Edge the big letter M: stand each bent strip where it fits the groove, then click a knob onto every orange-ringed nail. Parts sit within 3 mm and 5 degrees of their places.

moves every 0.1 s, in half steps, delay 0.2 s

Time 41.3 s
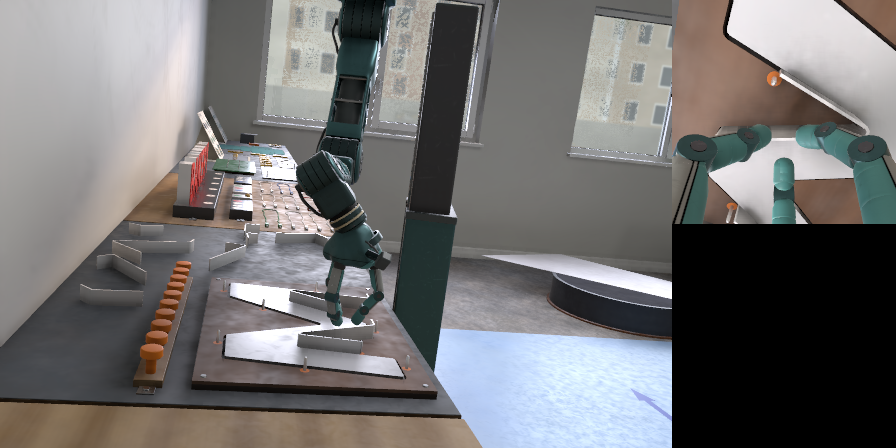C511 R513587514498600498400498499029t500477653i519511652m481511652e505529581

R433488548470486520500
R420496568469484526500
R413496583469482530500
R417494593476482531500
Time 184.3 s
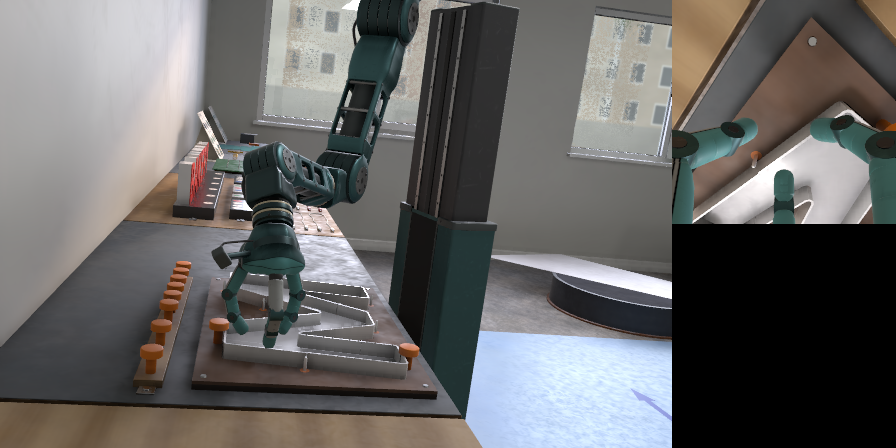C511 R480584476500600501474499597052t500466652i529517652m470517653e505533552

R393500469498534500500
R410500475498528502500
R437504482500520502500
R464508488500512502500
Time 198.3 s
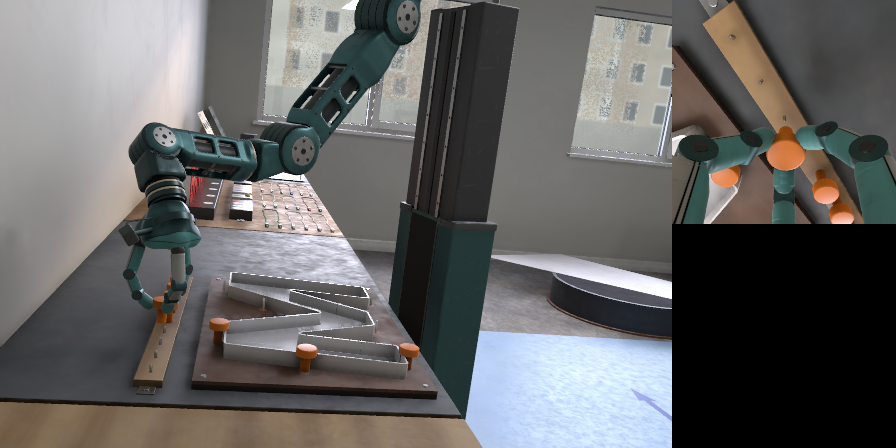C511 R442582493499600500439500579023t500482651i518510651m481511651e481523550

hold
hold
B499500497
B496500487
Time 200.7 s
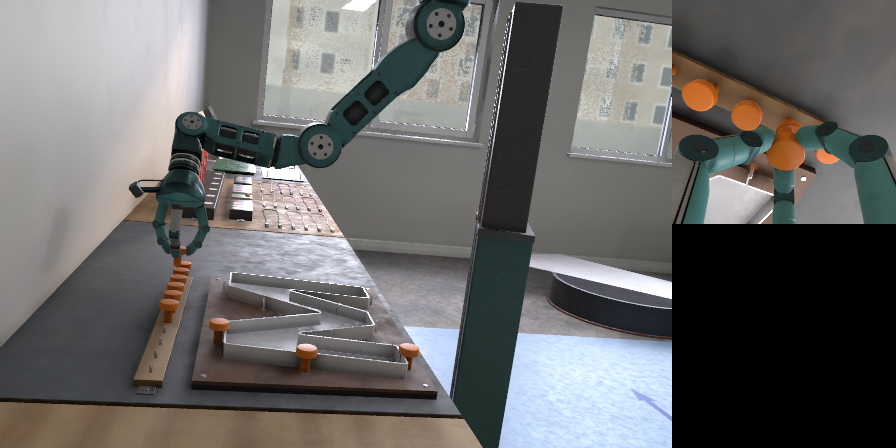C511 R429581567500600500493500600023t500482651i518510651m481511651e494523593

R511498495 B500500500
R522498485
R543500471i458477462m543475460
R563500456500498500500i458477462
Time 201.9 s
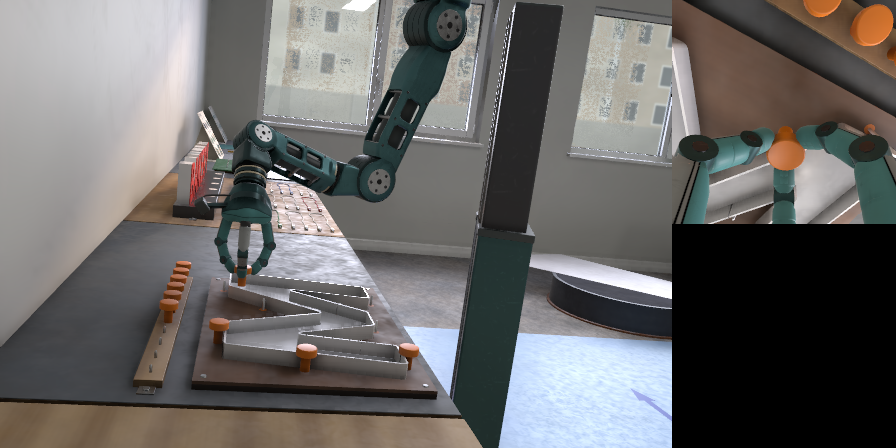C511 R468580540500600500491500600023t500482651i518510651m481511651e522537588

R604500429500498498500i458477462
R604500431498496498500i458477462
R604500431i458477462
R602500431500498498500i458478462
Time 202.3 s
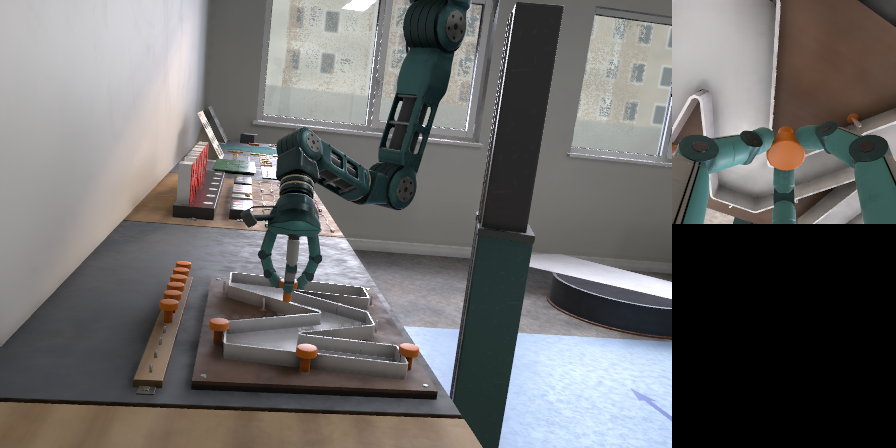C511 R491580525500600501489499599023t500482651i518510651m481511651e533540587

R599500433500498498500i458478462
R591502438i458478462
R571510453i458478462
R550518468i458478462
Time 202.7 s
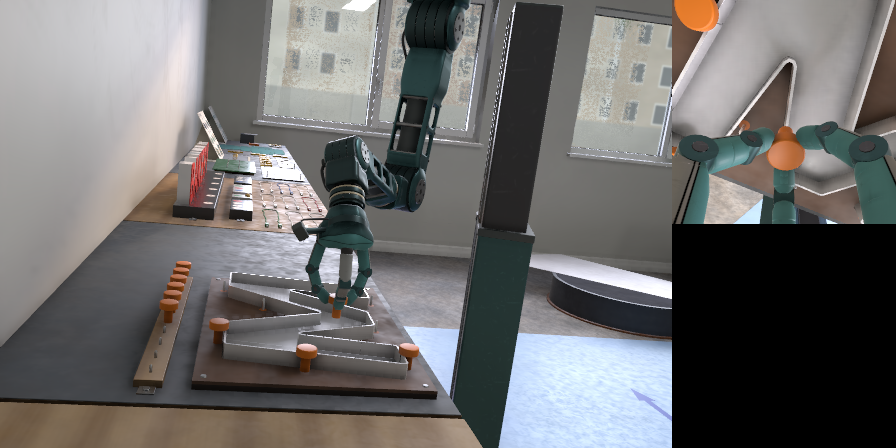C511 R513580510500600501487499599023t500482651i518510651m481511651e539540585

R526520483i458478462
R509516493i458478462
R502510498i458478462
Ri458478462
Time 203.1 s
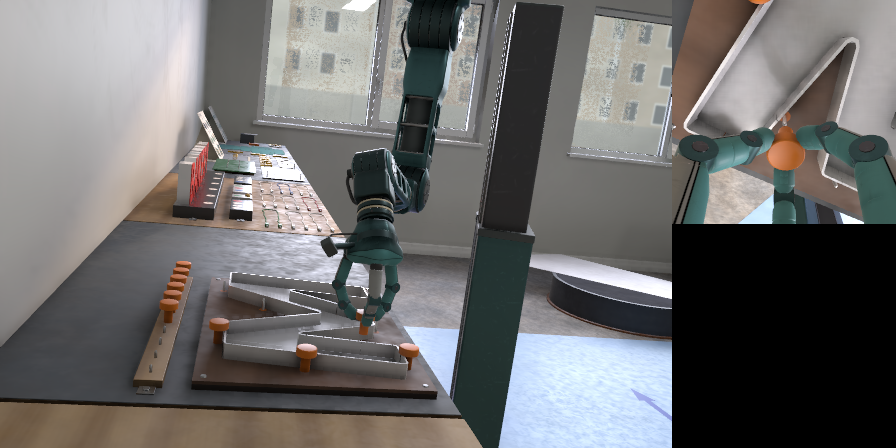C511 R522584504501600501487499599023t500482651i518510651m481511651e541540582

Ri458478462
Ri458478462
R498500502500498500500i458478462
R498502500i458478462
R496506499t499535476i458478462
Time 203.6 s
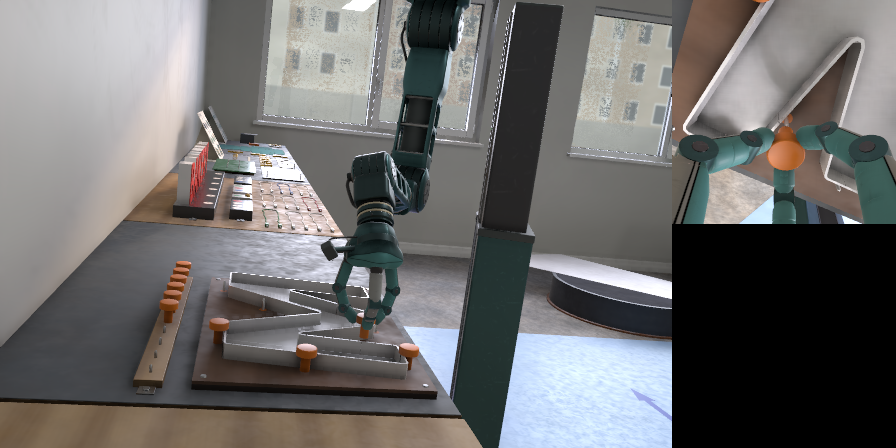C511 R522585504501600500487500599023t500482651i518510651m481511651e541540583

R496512499502500500500i458478462
R498516500i458478462
R500520500i458478462
R502524502i458478462
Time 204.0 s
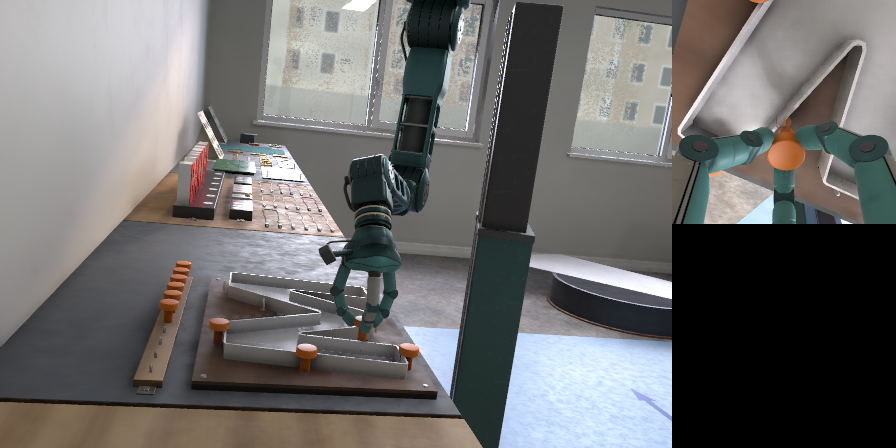C511 R522587504501600501486499599023t500482651i518510651m481511651e541540582

R500524502t499535476i457478462
R500524500i457478462m543475459
R500524500i457478462
R500524502i457478462
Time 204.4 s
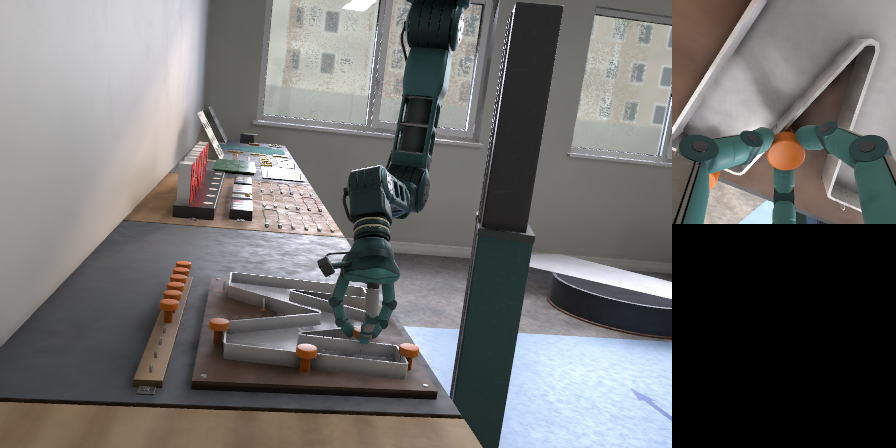C511 R522592504501600501486499599023t500482651i518510651m481511651e541540583

R500530502t500535475i458476461m542476462
R500534502
R500534502
hold
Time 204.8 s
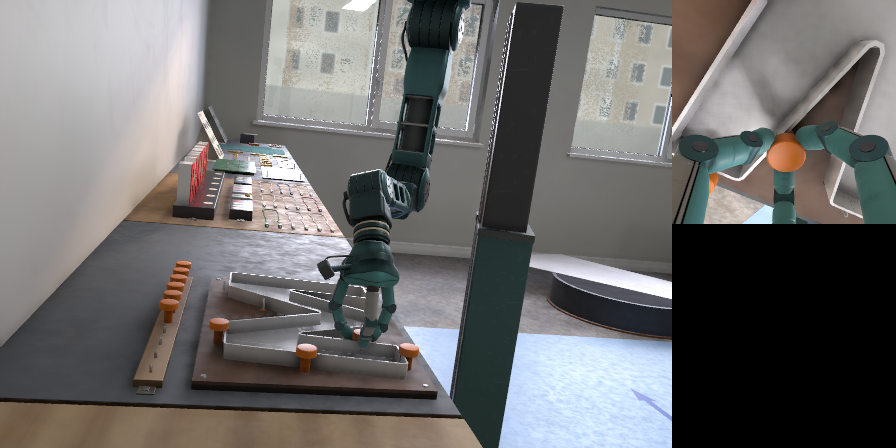C511 R522593504500600500486500599023t500483650i518510650m481511650e541540582

hold
R500520502
R500510502
R500502502
R500498502
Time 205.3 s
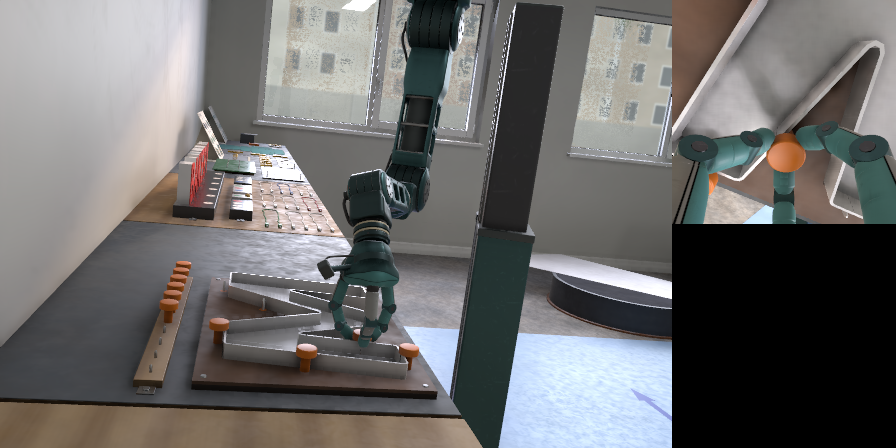C511 R522592504501600500486500599023t500482650i517510650m481511650e541540582

R500498502
hold
hold
Rt500519490i475486485m525486485
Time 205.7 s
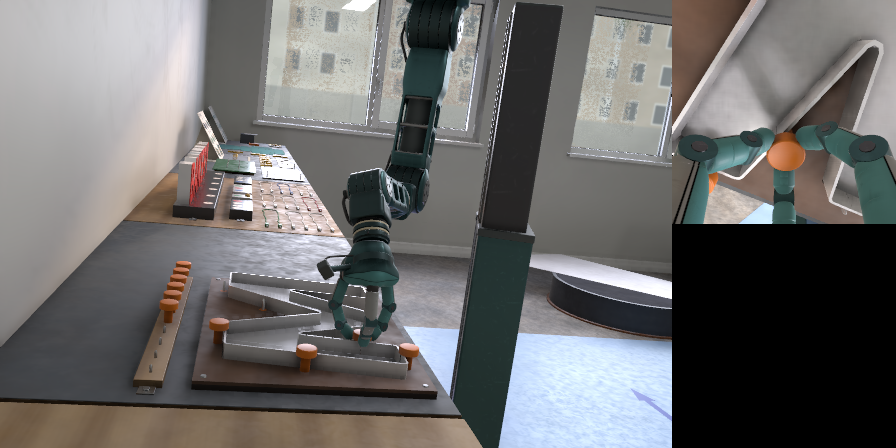C511 R522592504501600501486499599023t500482650i517510650m481511650e541540583

Rt500501500i499500500m501500500
Rt500499500i501500500m499500500
Rt500499500
Rt500499499i501500499m499500499
Rt500499499i501501499m499501499
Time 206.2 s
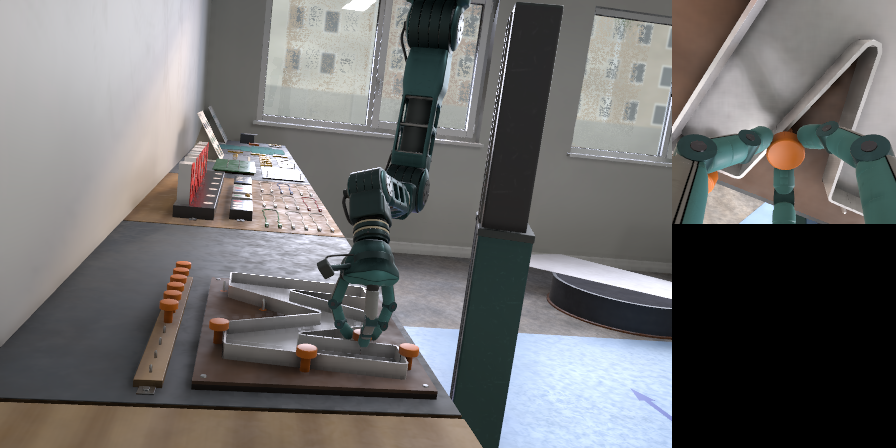C511 R522592504501600501486499599028t500480651i520511651m479512651e541540583

Rt500489500i508505500m492505500
Rt500485501i511506501m490506501
Rt500488501i508505501m493504501
Rt500496501i504502501m498501501
hold
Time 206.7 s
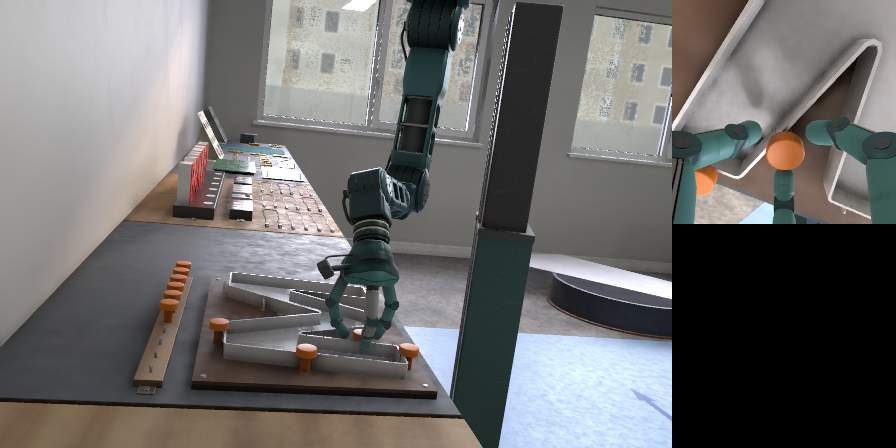C511 R522592504501600501486499599048t500467652i528516651m471517651e541540583

hold
R500486500
R496474502
R481466506500504500500
R459466513500508500500
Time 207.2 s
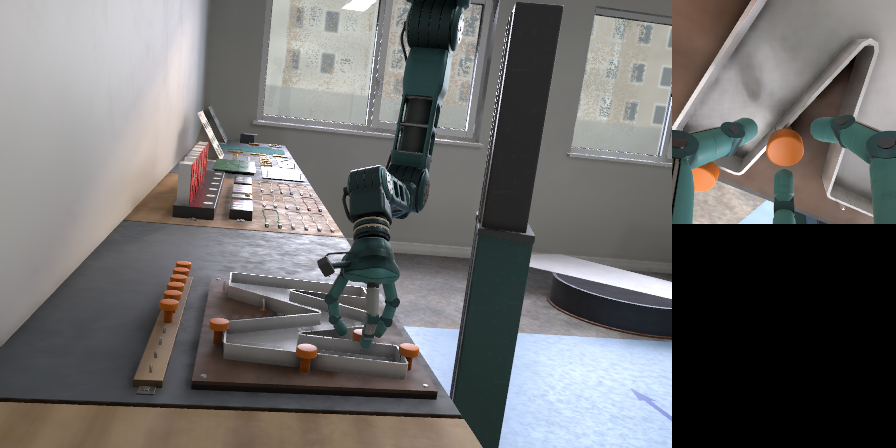C511 R522590504501600501486499599051t500466652i530517652m471517652e541540583

R430476521500512500500
R403492530500516500500
R386500536500520500500
R376500539500522502500
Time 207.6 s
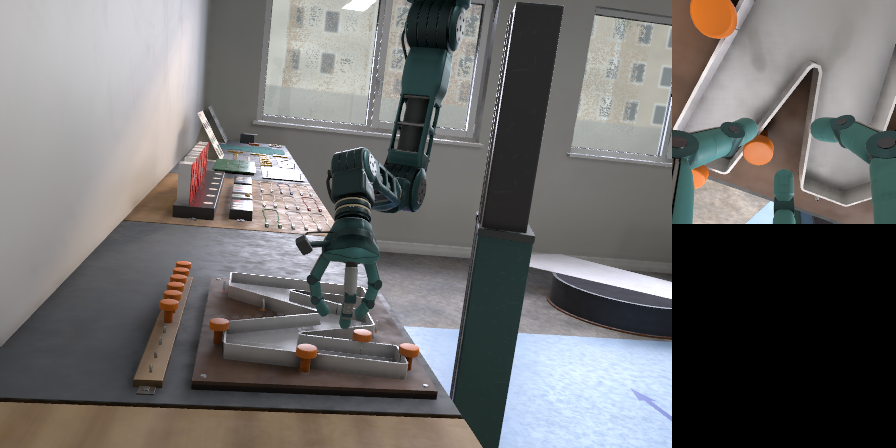C511 R510584507501600501493499600051t500466652i530517652m471517652e539540582

R372500540500522502500
R372500540500522502500
R372500540500522502500
R372500540500522502500
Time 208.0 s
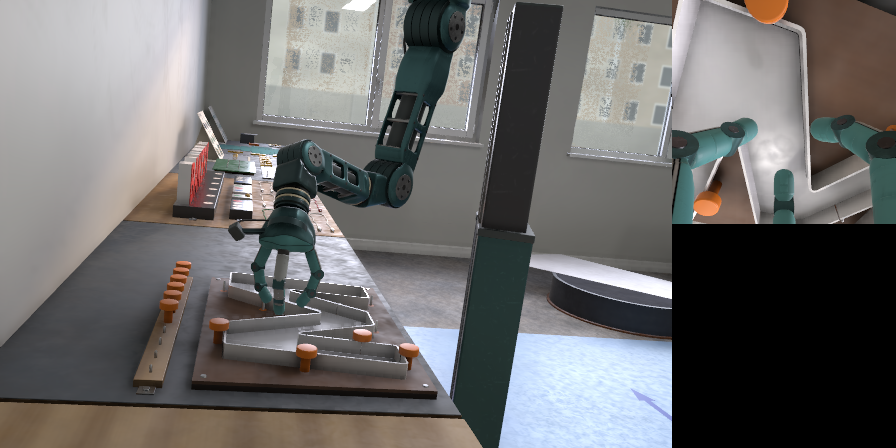C511 R484584516501600500509500600051t500466652i530517652m471517652e530538581

R372500540500522502500
R376498539500522502500
R386498536500520502500
R403500532500518502500
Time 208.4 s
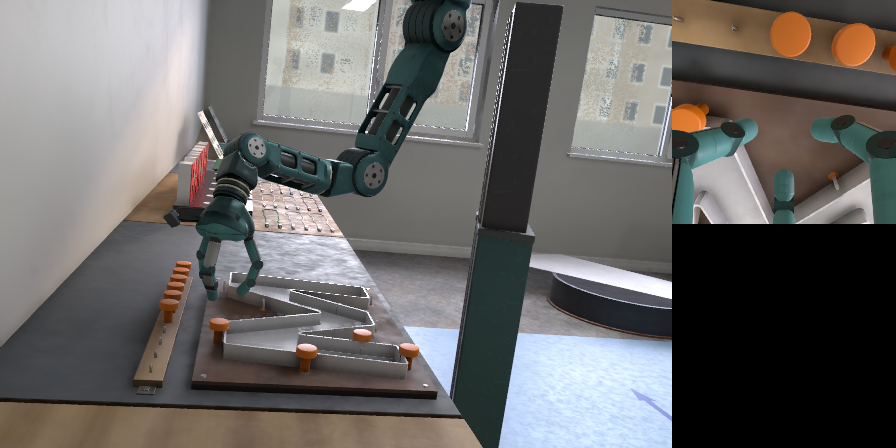C511 R456585525501600500526500597051t500466652i530517652m471517652e517533579

R432504522500514502500
R459508513500508502500
R480510504
R494508501
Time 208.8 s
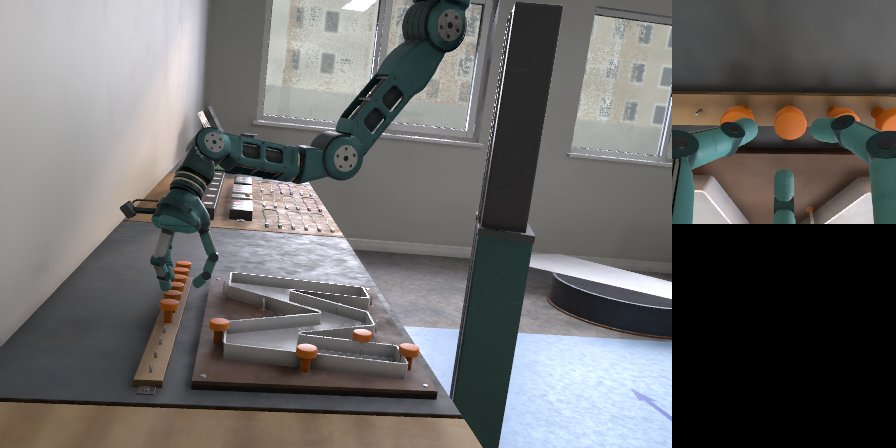C511 R438585531501600500537500593051t500466652i530517652m471517652e503526577

R502506500
hold
hold
hold
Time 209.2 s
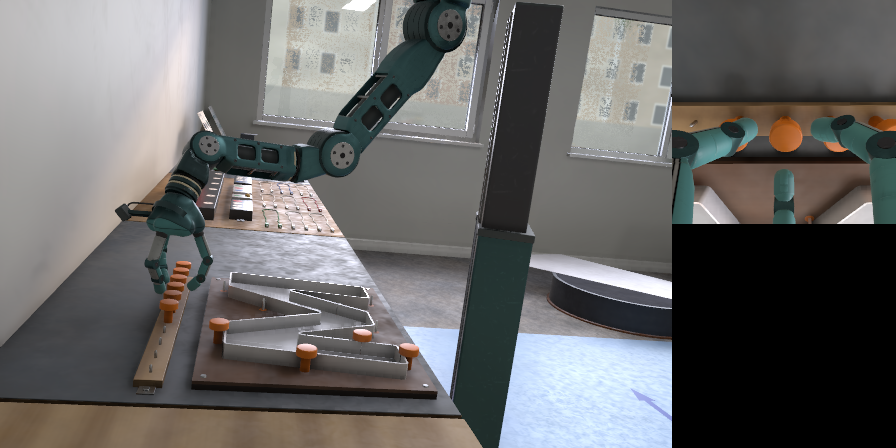C511 R436587531500600500538500593051t500466652i530517652m471517652e501525577

R500512502t500505500i496498500m504498500
R500522502
R500524502t500505500
R500520500t500505500i496498500m504498500
R500514500t500505500
